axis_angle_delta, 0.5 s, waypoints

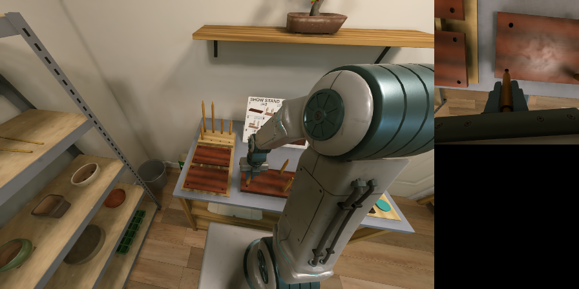R 376 66 128, 0 0 -100, 17 -99 0, 15. Base. Camera 2 162 720, 68 10 -73, 15 -99 0

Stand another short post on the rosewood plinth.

position: 0.1 0.0 -3.1; gripper: 0.0
base: 0.0 0.0 0.0
